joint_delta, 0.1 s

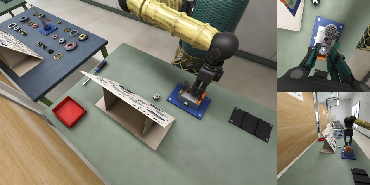R joints 120 23 78 95 -63 -87 -10, 705 49 144, 1 1 -100, -98 19 -1, 32. Torso joints 408. Base. Camera 1113 -22 674, -44 -29 -85, -43 90 -8

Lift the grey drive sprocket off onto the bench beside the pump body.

R496499493502498506502500 B500500500
